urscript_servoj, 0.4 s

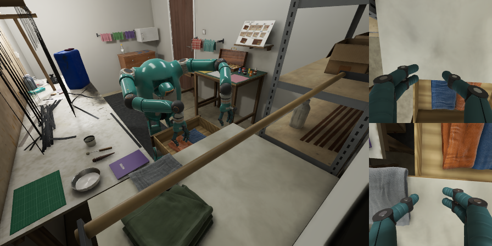R joints 81 29 -61 62 -107 90 122, 573 -86 906, 5 0 -100, -27 96 -2, 45, tips 0 -32 146, 12 31 147, -12 30 147. L joints 94 55 -92 74 -82 72 -43, 574 253 933, 9 2 -100, 16 -99 -1, 45, tips 0 31 146, 12 -31 147, -12 -31 147. Torso joints 486. Base. Camera 1298 -401 1554, -76 36 -54, 46 89 -5
servoj([1.4203, 0.5010, -1.0639, 1.0893, -1.8605, 1.5762, 2.1242]) # right
rq_move(164) # right
set_thumb([0.000, -0.032, 0.146]) # right
set_index([0.012, 0.031, 0.147]) # right
set_middle([-0.012, 0.030, 0.147]) # right
servoj([1.6447, 0.9571, -1.6095, 1.2992, -1.4262, 1.2584, -0.7505]) # left
rq_move(164) # left
set_thumb([0.000, 0.031, 0.146]) # left
set_index([0.012, -0.031, 0.147]) # left
set_middle([-0.012, -0.031, 0.147]) # left
set_torso([0.486])
set_base([0.000, 0.000, 0.0000])

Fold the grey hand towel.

servoj([1.4212, 0.4981, -1.0643, 1.0854, -1.8604, 1.5760, 2.1229]) # right
set_thumb([0.000, -0.031, 0.146]) # right
servoj([1.6439, 0.9568, -1.6095, 1.2968, -1.4256, 1.2588, -0.7527]) # left
set_index([0.012, -0.030, 0.147]) # left
set_middle([-0.012, -0.030, 0.147]) # left
set_base([0.037, -0.059, -0.0083])
